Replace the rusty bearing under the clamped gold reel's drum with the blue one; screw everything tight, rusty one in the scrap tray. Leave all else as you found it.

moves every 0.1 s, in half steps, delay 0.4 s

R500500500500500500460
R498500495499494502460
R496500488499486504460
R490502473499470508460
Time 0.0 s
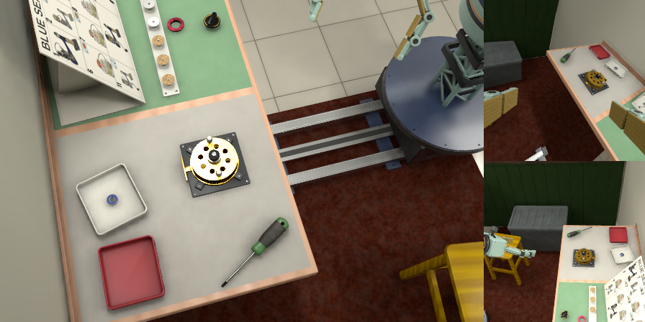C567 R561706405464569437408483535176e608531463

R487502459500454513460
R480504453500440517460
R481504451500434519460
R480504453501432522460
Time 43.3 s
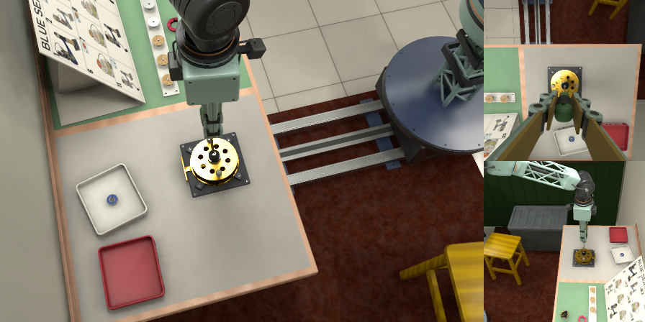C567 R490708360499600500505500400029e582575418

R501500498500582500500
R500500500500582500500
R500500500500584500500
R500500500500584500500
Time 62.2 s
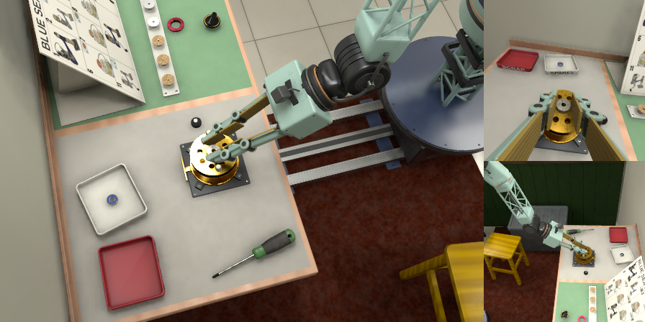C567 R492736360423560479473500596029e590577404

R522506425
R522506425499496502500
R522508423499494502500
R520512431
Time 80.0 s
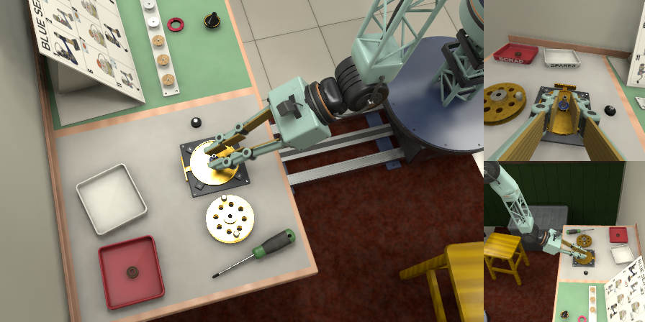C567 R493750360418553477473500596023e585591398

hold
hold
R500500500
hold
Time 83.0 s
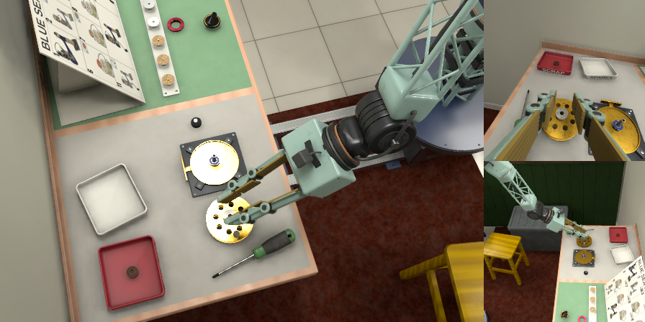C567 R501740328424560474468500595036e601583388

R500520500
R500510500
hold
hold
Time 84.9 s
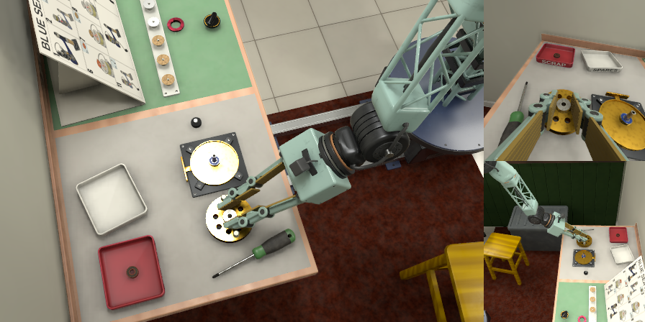C567 R501748328424560474468500595029e598590385

R491462533500502500500
R485478550500502500500
R482490564500504500500
R479498573500504500500
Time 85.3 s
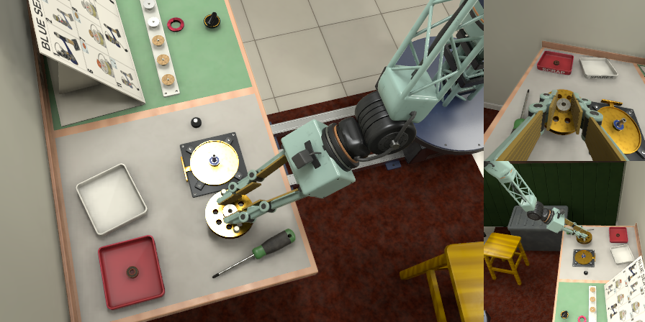C567 R501739328424560474468500595029e601582388

R478500575500506500500
R478498575
R481500574502506501500
R483504562
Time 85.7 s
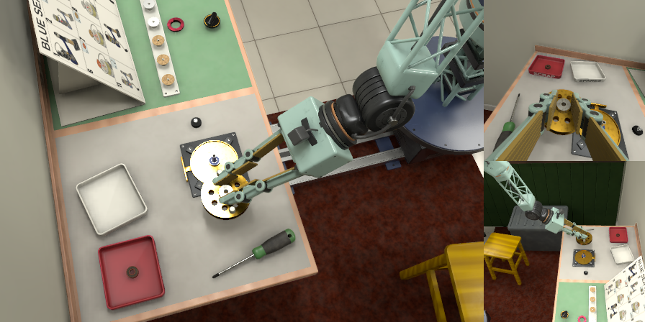C567 R499733337424560475469500595029e599576395

R486510546500504500500
R490516528
R497520514
R501516503502502501500
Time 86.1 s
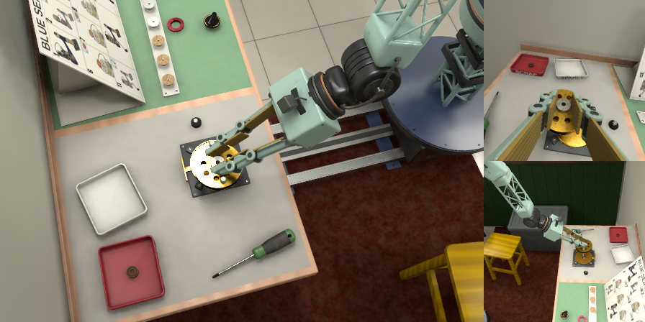C567 R494733353423560477471501596029e594573403

R500510500
hold
R500502500
hold
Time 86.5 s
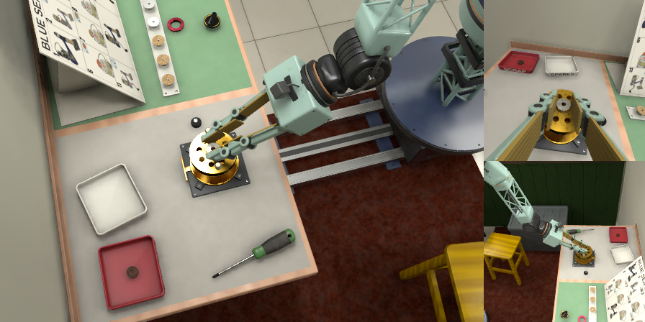C567 R492736360423560478473501596029e591575406

hold
hold
R500502500
R500504500
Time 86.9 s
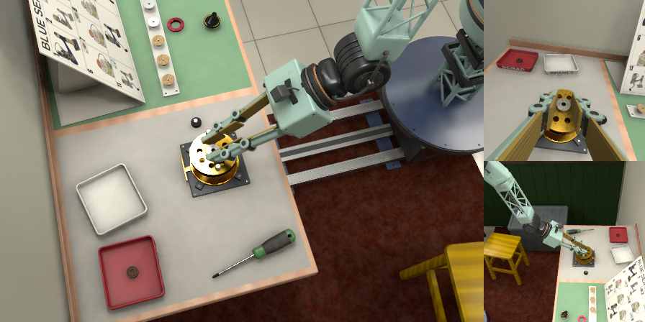C567 R492737360423560479474500596029e590576405

R500508500
R500510500
R501512498
R501512498
R500512500
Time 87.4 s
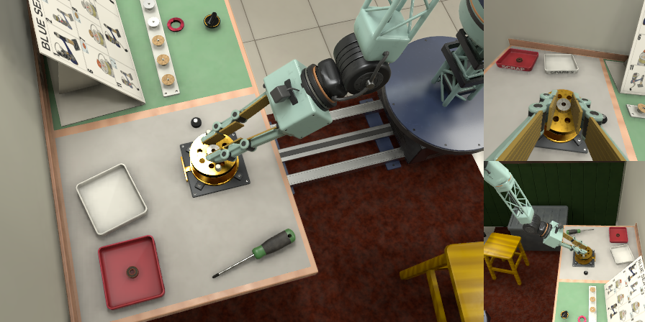C567 R492738360423560479474500596029e590577405

R500510500
R500510500
R500512500
R500512500
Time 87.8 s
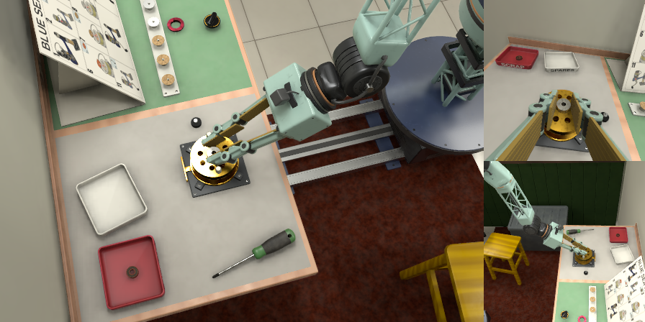C567 R492741360423560479474500596029e589579404

R500512500
R500512500
R500510500
hold
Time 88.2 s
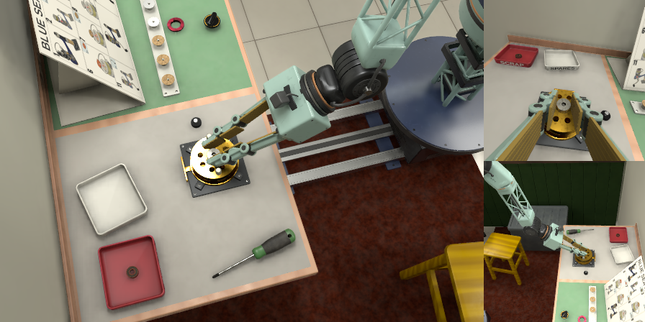C567 R492743360423560479474500596029e588580403

hold
hold
R500502500500500500510
R500502500499500502507
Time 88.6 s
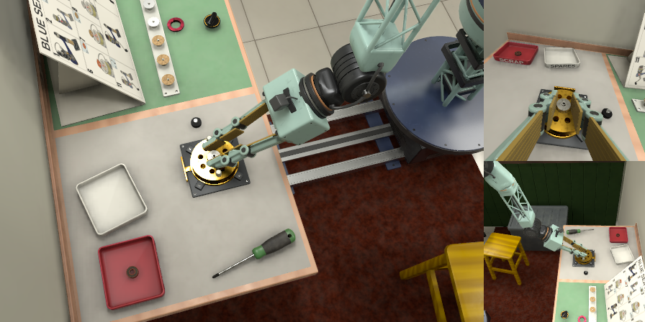C567 R492745360423560479474500596029e587583402

hold
R500500500500500500500
R500494500
R500486500
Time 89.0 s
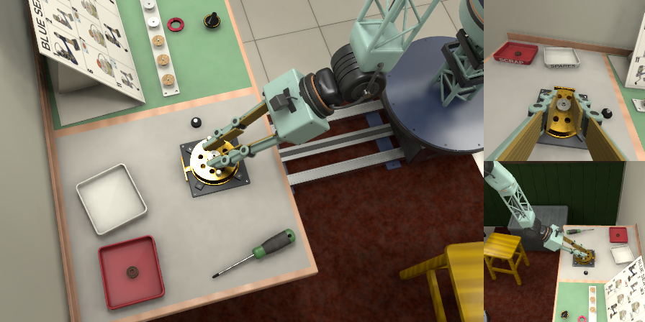C567 R492745360423560479474500596034e587583402

R499474504
R497464508
R491464520500502500500
R482474540500506500500
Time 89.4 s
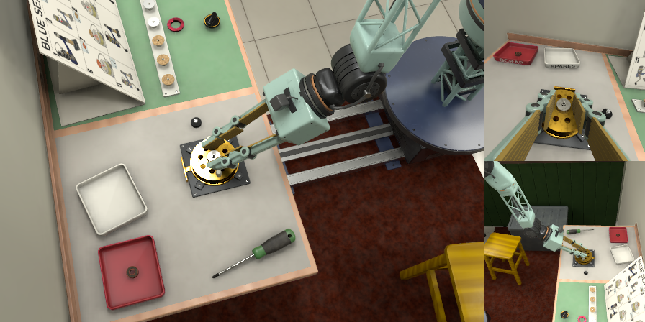C567 R492745360423560479474500596036e587583402

R472488562500508500500
R466498579500510500500
R466506581499510502500
R468514576501508503500
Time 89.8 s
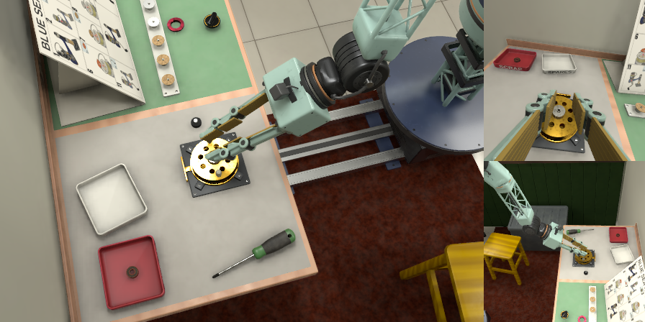C567 R491738363422559479475500597036e589577405

R473524559501508503500
R482536538
R494540517
R497532508
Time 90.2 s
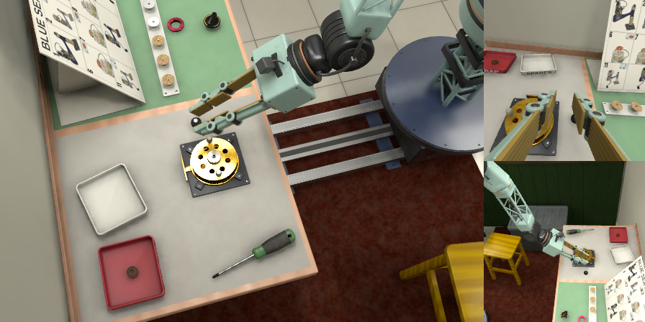C567 R484738378421559484481501598036e584576413

R500518500500502500500
R501508498
hold
hold
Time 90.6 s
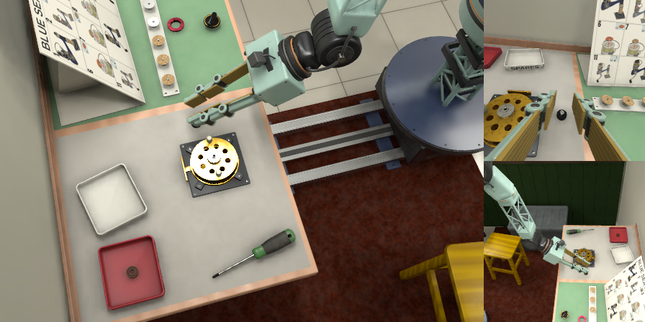C567 R481745386420559486483500599036e578581416

hold
R500506500
R500512500
R500522500
R500526500
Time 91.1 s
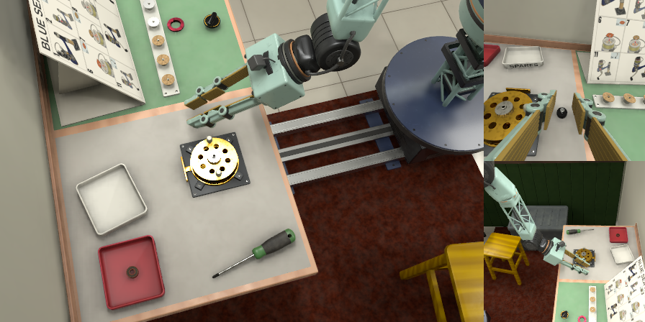C567 R481746386420559487484500599036e577583415

R500528500
R500522500
R500514500
R502508501
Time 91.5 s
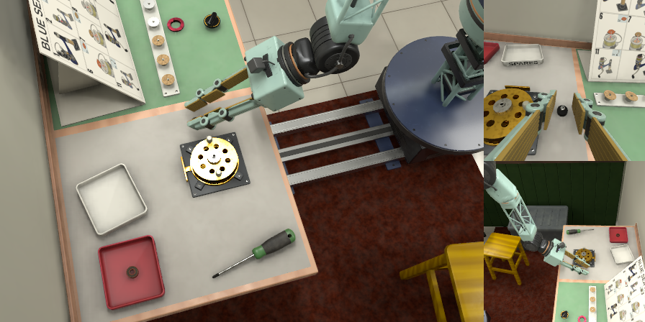C567 R481749386420559487484500599036e577585414

R502504501
hold
R500500500500500500464
hold
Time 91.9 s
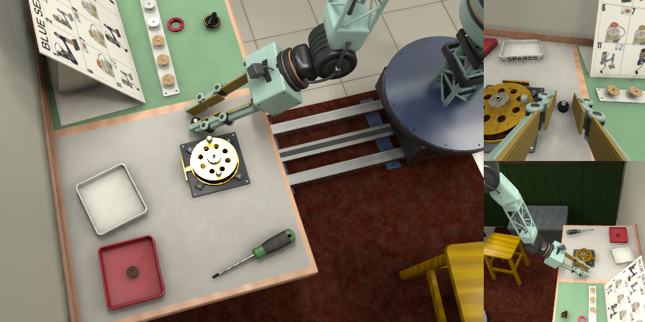C567 R481753385420559487484500599036e575589413

hold
hold
hold
hold
hold
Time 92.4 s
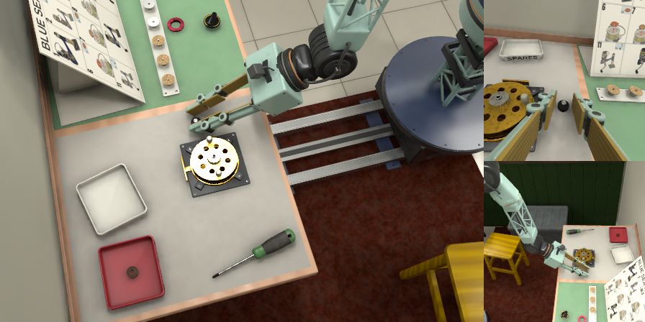C567 R481754386420559487484500599030e575590413

hold
R500492500
R500480500
R500460500
R501444498
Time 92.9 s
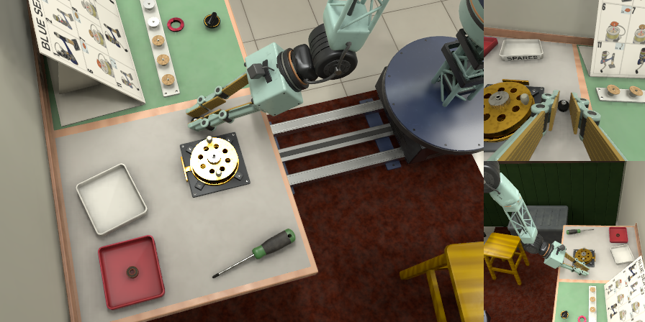C567 R481754386420559487484500599023e575590413

R502438494
R505442485500498500500
R514460467500496500500
R523474446500494500500
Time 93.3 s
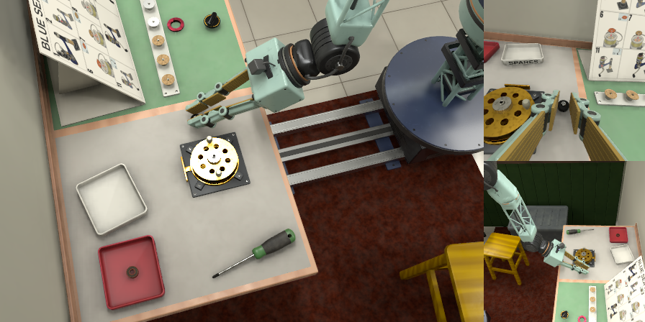C567 R482748385420558487484500599023e576586414

R531488428500492500500
R533494423499490502500
R531498424499490502500
R527502433499490502500
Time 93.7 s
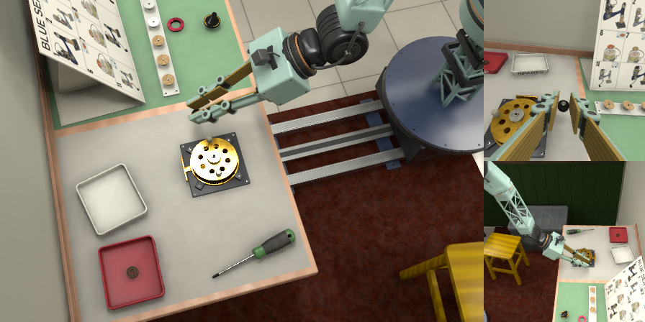C567 R484737381421559485482501598023e582577416

R521510452
R511516474498496499500
R504516489
R501510498
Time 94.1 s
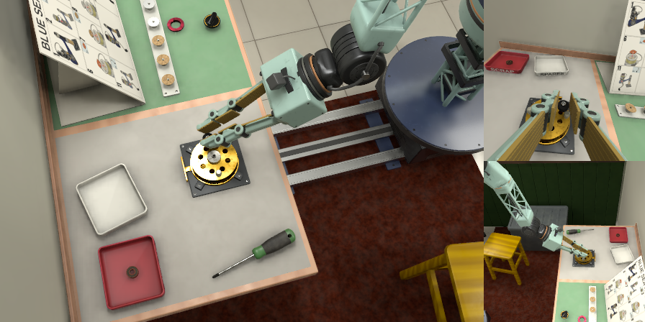C567 R490736365421558481476500597023e588576408

R500504500500498500500
hold
hold
R502500501
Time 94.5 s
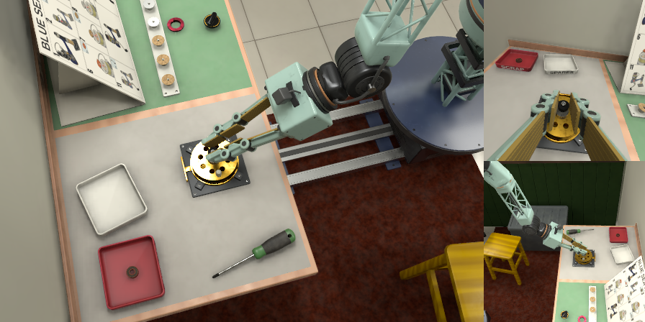C567 R492739360422558479474500597023e590579403

R504504501
R502506501
R500510500
R500510500
R500510500
